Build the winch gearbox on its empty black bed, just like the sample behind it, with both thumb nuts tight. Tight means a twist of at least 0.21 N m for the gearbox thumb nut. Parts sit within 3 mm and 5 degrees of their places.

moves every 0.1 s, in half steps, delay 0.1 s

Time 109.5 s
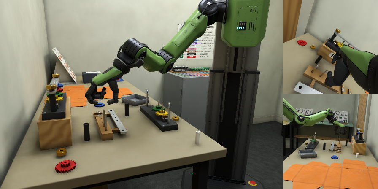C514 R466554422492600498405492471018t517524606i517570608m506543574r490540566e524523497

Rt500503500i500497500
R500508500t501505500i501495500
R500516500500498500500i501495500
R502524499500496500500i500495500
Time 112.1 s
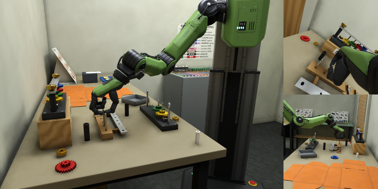C514 R466564422491600497406491466000t518537605i519554607m506543570r490540562e526526499

R500498500t500505498i500495498m500500497r500501497
R500476500500504500500m500500497
R503448501500508500500i501495497m500500497r500501497
R520432516500512500500
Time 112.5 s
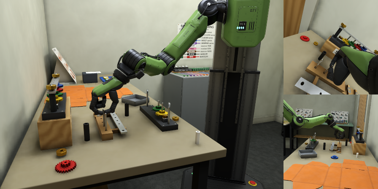C514 R466562422492600497406491467000t518537606i519553608m506544567r490541559e526525498

R545430537500514500500m500501498r500501498
R568444555500516500500
R581460567500516500500
R586478572502514499500
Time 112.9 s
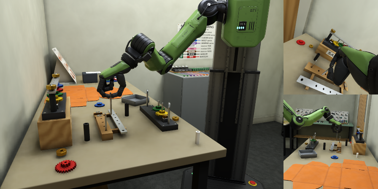C514 R474548428491600497403490477000t517537606i519553608m506544564r490542556e524525504

R589486573502510499500
R591494572501506497500
R591500574
R589508573501496497500
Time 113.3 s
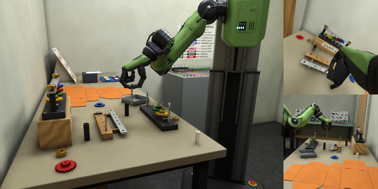C514 R492544444490599497402490484000t517537606i519553608m506545564r490542556e525529517

R586514570502488499500
R574522559502484499500
R556528544501482497500
R534522524501488497500
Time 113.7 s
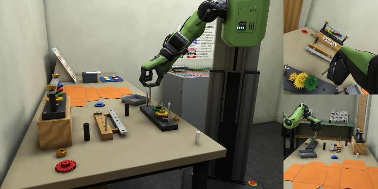C514 R509547458490599497403490477000t517537606i519553608m506545564r490542556e528530533

R513512508501494497500
R504504499
hold
hold
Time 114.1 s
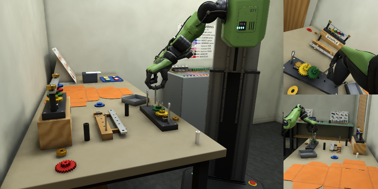C514 R513550461491600497405491472000t517537606i519553608m506545564r490542556e529530539

R500512500500496500500
R500528500500490500500
R501538502502484499500
R503540501500482500500
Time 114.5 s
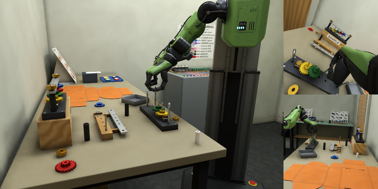C514 R514553461492600497406491469000t517537606i519553608m506545564r490542556e530530541

R502536499500484500500
R500530500500486500500
R500518500
hold
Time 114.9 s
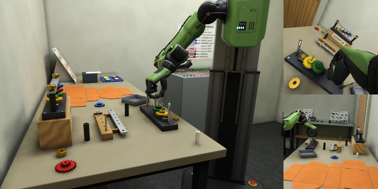C514 R514560461492600496410491458000t517537606i519553608m506545564r490542556e531529547

R502500499
hold
hold
R500510500500494500500
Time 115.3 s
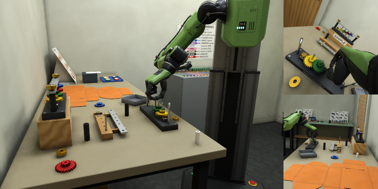C514 R514561461492600496410491457000t517537606i519553608m506545564r490542556e531529547

R500522500500490500500
R500518500500492500500
R500508500
hold
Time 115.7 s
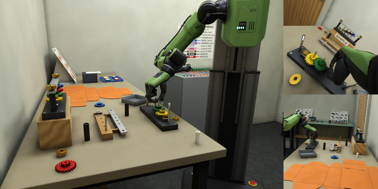C514 R514564461492600496412491453000t517537606i519553608m506545564r490542556e531528549

hold
Rt501504499m500501499r500501500
Rt500502499i500498499m500500499
Rt500499500i500501500m500499500r500499500
Rt500498500i500502500m500499501r500499500
Rt500497500i500503500
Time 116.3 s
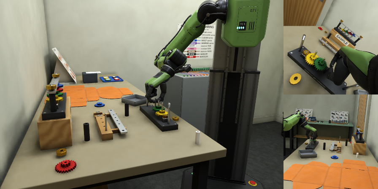C514 R514564461492600496413491452000t517536606i519554608m506545563r490543556e531528549

Rt500496501i500504500
Rt500496500i499506500m500500504r500499504
Rt500499500m500500506r500499505
Rm500500506r500499507
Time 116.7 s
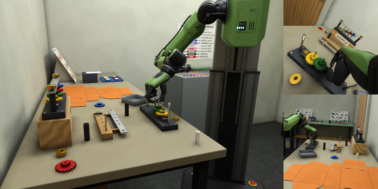C514 R514564461492600496413491452004t517532606i519559608m506544565r490542557e531528549

Rm500500506r500499506
hold
Rr500500502
Rm500500502r500500501
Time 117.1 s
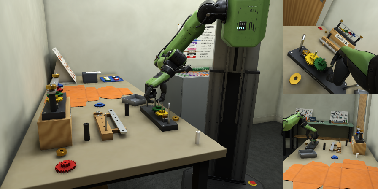C514 R514564461492600496413491452005t517533606i518562608m506544573r490540565e531528549

R500498500t500497500i499502500
R500482500500508500500t500496500i499504500
R500460500500518500500
R492448490500526500500
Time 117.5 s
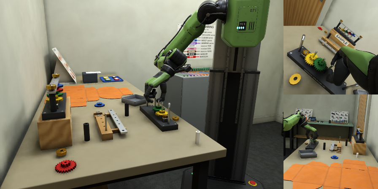C514 R513563461492600496412491454008t517530606i518563608m506544574r490540566e531528549

R478450480500528500500
R456464465502528499500
R435478453502528499500
R423492444501524497500
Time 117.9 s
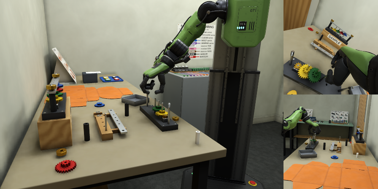C514 R509553457492600497404491472011t517529606i517565608m506544574r490540566e529531536

R418500442501518497500
R418506442499510498500
R418508442499506498500
R421512443
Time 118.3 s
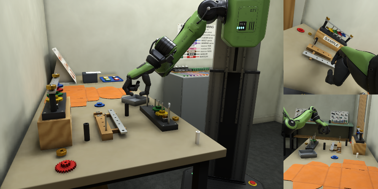C514 R493553445494600499401494486011t517529606i517566608m506544574r490540566e527531519

R423514444500496500500
R435514455500494500500
R450512465498494501500
R470508481
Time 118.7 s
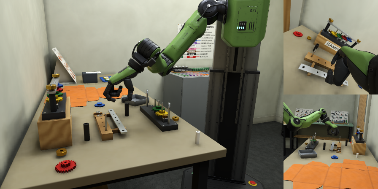C514 R477556434496600500401496485011t517529606i517566608m506544574r490540566e526528507

R487504494499496503500
hold
hold
hold
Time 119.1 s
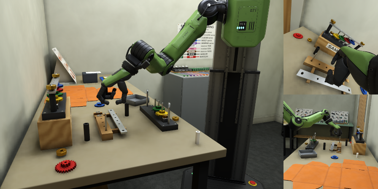C514 R473557431495600499402495483011t517529606i517566608m506544574r490540566e525527504

B503500494
B509500480
R498500501 B516499463
R498502501500502500500 B522499448
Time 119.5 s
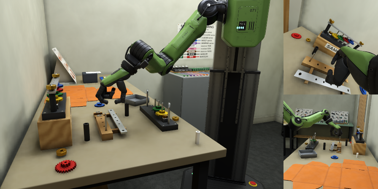C514 R471556433495600499401495484011t517529606i517566608m506544574r490540566e524527505

R498502501 B527498437
B531498430
R498500501 B532498427
B532498429
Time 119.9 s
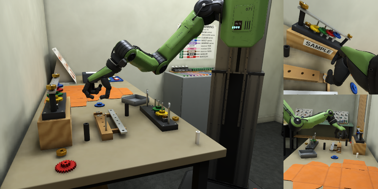C514 R453557451495600500400495503011t517529606i517566608m506544574r490540566e518527513

B529498433
B525499444
B519499458
R504498499 B512499474
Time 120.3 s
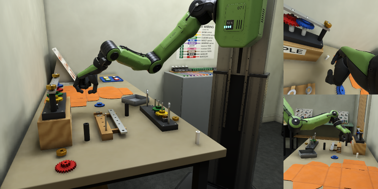C514 R437557474495600501403495522011t517529606i517566608m506544574r490540566e513527523

B505500489
R504498499500498500500
R502498499
R500498500500500500500
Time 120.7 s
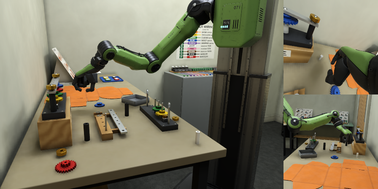C514 R434557480495600501404495526011t517529606i517566608m506544574r490540566e512527525

hold
hold
hold
R497500499
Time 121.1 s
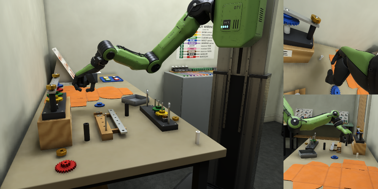C514 R434557480495600501404495526011t517529606i517566608m506544574r490540566e512527525

R478510497500496500500
R453520493500492500500
R431530490500490500500
R419534488500488500500
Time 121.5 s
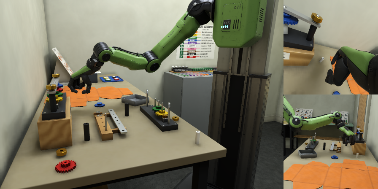C514 R428559479495600501403495522011t517529606i517566608m506544574r490540566e511526522

R426532490500486500500
R442524493499488503500
R467512497
hold
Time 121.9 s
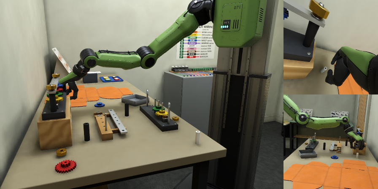C514 R414566477495600501401495514011t517529606i517566608m506544574r490540566e505519512

hold
hold
hold
hold
R498518494502494499500
